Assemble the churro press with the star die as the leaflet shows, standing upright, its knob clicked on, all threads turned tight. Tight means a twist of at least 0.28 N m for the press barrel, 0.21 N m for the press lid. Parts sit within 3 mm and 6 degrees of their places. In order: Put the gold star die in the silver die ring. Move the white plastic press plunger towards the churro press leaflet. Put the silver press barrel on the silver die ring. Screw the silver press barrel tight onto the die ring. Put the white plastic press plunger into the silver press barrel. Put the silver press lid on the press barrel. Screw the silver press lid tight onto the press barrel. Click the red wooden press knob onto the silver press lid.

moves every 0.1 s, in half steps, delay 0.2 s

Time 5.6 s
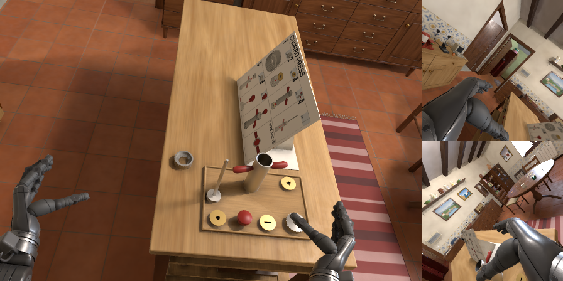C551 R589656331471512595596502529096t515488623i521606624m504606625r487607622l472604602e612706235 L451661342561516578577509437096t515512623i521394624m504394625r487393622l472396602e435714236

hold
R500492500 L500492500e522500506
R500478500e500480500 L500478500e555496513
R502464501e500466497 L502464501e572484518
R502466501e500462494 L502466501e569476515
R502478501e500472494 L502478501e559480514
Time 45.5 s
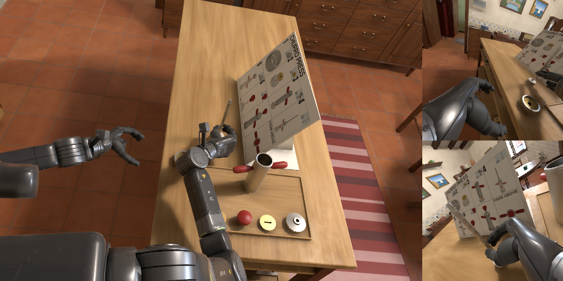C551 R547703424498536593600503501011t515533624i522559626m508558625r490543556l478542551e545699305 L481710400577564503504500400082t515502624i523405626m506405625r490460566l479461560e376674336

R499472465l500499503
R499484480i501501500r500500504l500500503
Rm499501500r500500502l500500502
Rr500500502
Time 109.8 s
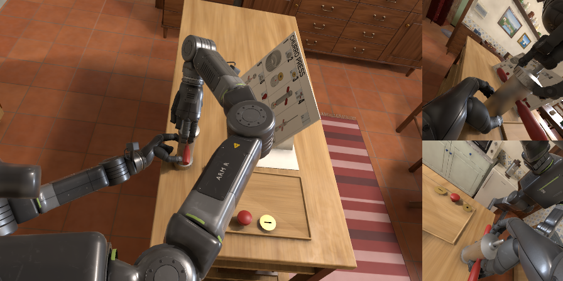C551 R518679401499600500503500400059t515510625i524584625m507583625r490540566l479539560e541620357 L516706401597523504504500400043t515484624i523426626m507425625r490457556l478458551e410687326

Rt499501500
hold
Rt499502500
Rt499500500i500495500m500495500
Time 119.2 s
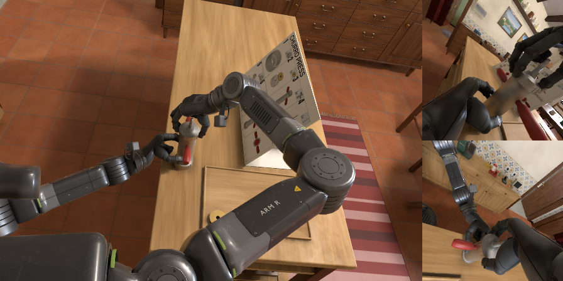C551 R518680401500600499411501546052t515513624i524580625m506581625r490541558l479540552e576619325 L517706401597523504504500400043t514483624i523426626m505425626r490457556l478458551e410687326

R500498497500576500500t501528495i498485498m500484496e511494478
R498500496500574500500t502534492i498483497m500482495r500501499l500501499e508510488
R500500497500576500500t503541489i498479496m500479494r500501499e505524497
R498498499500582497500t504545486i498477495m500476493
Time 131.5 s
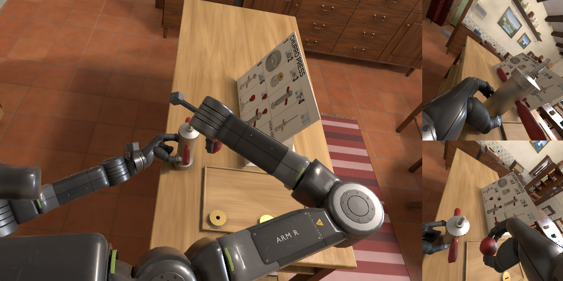C551 R531666388500600500560500580034t515521624i524570625m506569625r490543556l478541551e577614322 L517706401597523504504500400043t514483624i523426626m505425625r490457556l478458551e410687326

R447460549500522500500
R469498526500514500500t504534489i498481495m500484494
R489518509t503532490i498482495
Rt503531490i498483495m500485494
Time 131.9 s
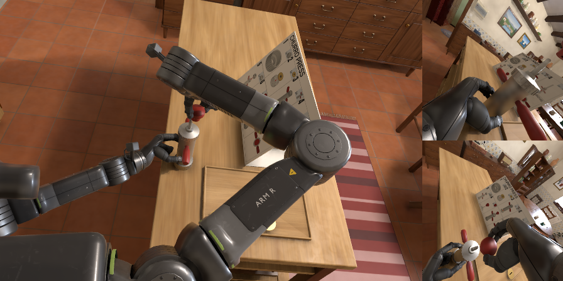C551 R520655399500600500572500569034t515521624i524570625m505568625r490543556l478541551e565607335 L516706401597523504504500400043t514483624i523426626m505425625r490457556l478458551e410687326

Rt503529491i497484495m500486495
R497498497t503528492i497485496m499487495
Rt503527492
hold
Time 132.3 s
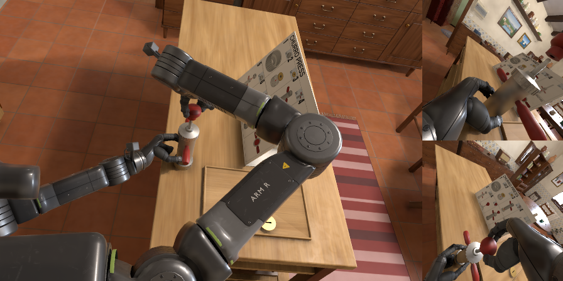C551 R519658401500600500574500567034t515520624i524570625m506568625r490543556l478541551e564607337 L517706401597523504504500400043t514483624i523426626m505425625r490457556l478458551e410687326

Rt502529492m500487495
R500496494t503531490i498483495m500486494
Rt503534489i498482495m500485494
Lt504454483m500523492
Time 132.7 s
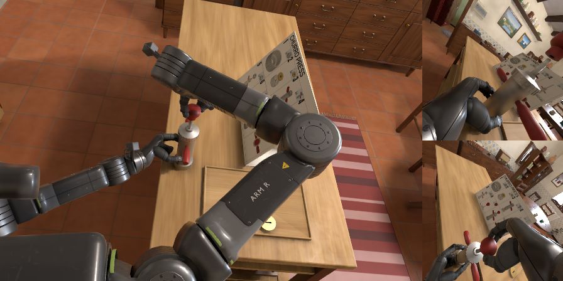C551 R518658401500600500574500567034t515520624i523570626m506568625r490543556l478541551e564607337 L517706401597523504504500400043t514483624i523426626m505425625r490457556l478458551e410687326

Rt503535488i498481494m500484494
hold
R498498496
hold
R497504497
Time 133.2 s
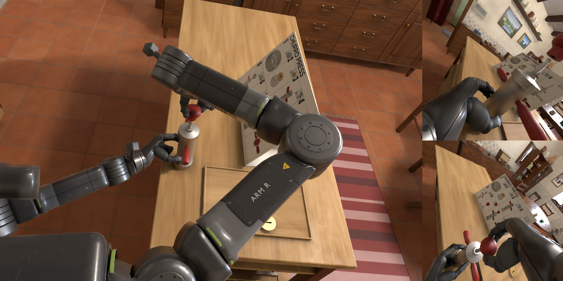C551 R519658400500600500574500567034t515520624i524570625m506568625r490543556l478541551e564607337 L516706401597523504504500400043t514483624i523426626m506425626r490457556l478458551e410687326

R495510496e497496500
R495514496e500500500
R497510497t503534489i498482495m500485494
R498506499
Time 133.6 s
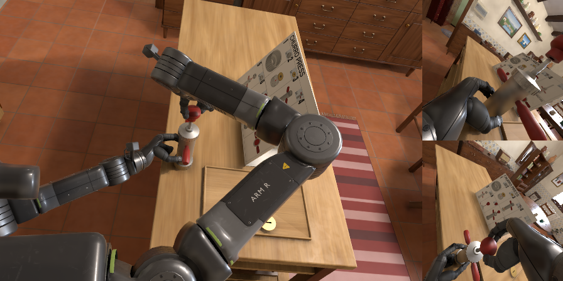C551 R518660400500600499574500567034t515520624i524570625m506568625r490543556l478541551e564607337 L516706401597523504504500400043t514483624i523426626m506425626r490457556l478458551e410687326

hold
Rt502533490m500485495
hold
hold
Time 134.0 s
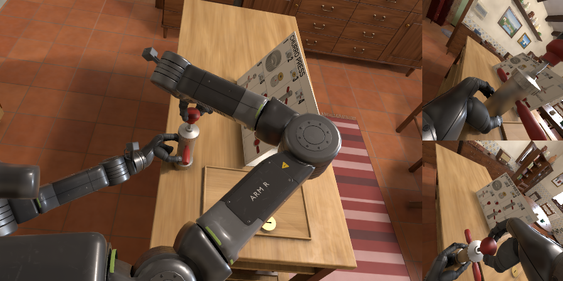C551 R518661400500600500574500567034t515520624i524570625m506568625r490543556l478541551e564608338 L516706401597523504504500400043t514483624i523426626m506425626r490457556l478458551e410687326

R498504496t503531490i498483495m499486494
R498512496t503530491m499486495
R497518497i498484495
R497518497t503531491
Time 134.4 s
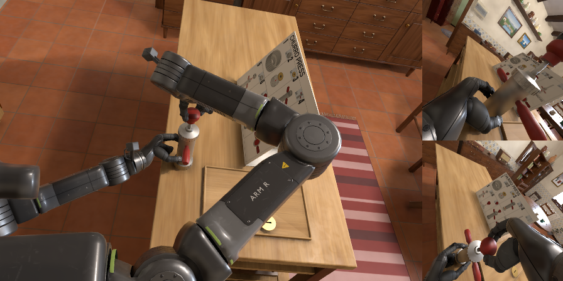C551 R518662400500600500574500567034t514520624i524570625m506569626r490543556l478541551e564608338 L516706401597523504504500400043t514483624i523426626m506425626r490457556l478458551e410687326

R498524496
R500530497t504534489i497482495m500485494
Rt504535488m499482493
Rt505538486i497480494m499481492
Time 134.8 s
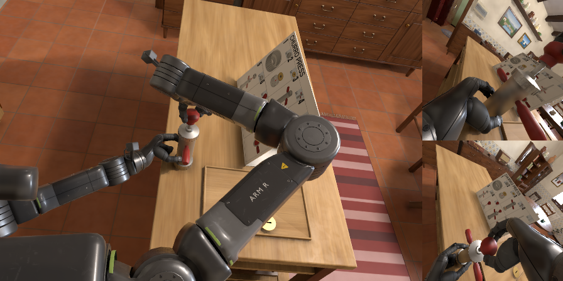C551 R518663400500600501574499567034t514520624i524570625m506569625r490543556l478541551e564609338 L516706401597523504504500400043t514483624i523426626m506425626r490457556l478458551e410687326

Rt505542484i497478494m499479492
Rt506543483i497477493m500479491
R501514496t506544482
R501502496t506543483
R500490497t505542484i497478493
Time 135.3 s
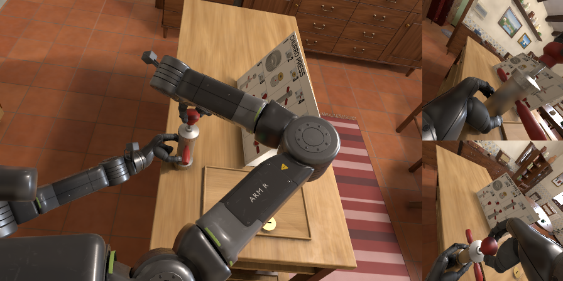C551 R518663400500600501574500568034t514521624i524570625m506568625r490543556l478541551e564609338 L516706401597523504504500400043t514483624i523426626m506425626r490457556l478458551e410687326

R497482497t505540485i498479494m499481492
R497480497t504537486i498480494m500482493
Rt504535488i498482495m500483494
Rt503533489i497483495m500484494
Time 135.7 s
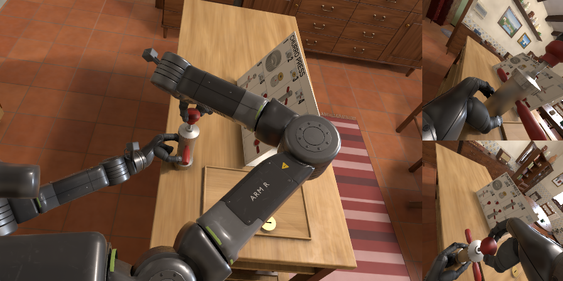C551 R518661400500600500574500567034t514521624i525570625m506568625r490543556l478541551e564608338 L517706401597523504504500400043t514483624i523426626m506425626r490457556l478458551e410687326

Rt503531490m499484494
Rt503530491i498484496m499485494
R497502497t503529492i498485496m500486495
R497510497t503528492
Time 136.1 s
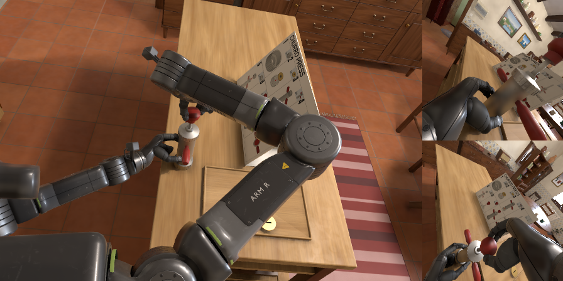C551 R518661400500600500574500567034t514520624i524570625m506569625r490543556l478541551e564608337 L516706401597523504504500400043t514483624i523426626m506425626r490457556l478458551e410687326

R498512496
hold
Rt503532490i498483496m499484494
Rt503535489i497482495m499483493
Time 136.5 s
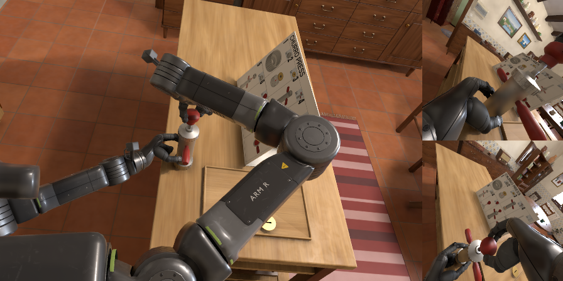C551 R518663400500600500574500567034t515520624i524570625m506569625r490543556l478541551e564609338 L516706401597523504504500400043t514483624i523426626m506425626r490457556l478458551e410687326

Rt503535488
Rt502527492i498486496m500487495 Lt503464490i499519495m499518494
R497498497500502500500t501509498i500495499m500495498 Lt501487498i500506499m500506499
R498494499t500499500i501500500m500501500 L498498499503502500500t500501500i500499500m500499500
R497480497t500499500i500501500m500501500e498486496 L498498499501502498500i499498500
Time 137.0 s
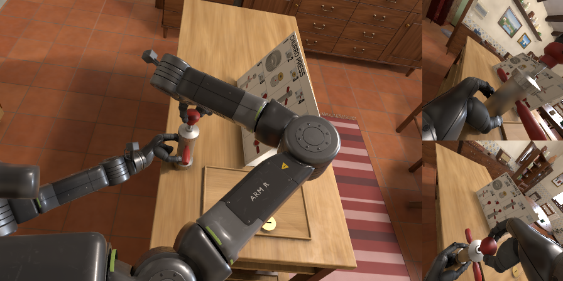C551 R518663400500600500574500567034t515520624i524571625m506569625r490543556l478541551e564609338 L516706401597523504504500400044t514484624i524426626m506425626r490457556l478458551e410687326

R501462496502500501500t500499500i500502500m500502500 L497496497498500499500t500501500i499498500m500498500
R524452484509498508500t500498500i500503500m500502500 L484496494t499501500i500498500m500498500
R552456471518498516500t500496500i500505500m500507500r500498502l500499501 L470496495t500504500i500495500m500494500r500501501l500501501
R581468456527500526500t500492500i499510500m500511500r500499504l500499503 L454498495t500507500i500491500m500490500r500501502
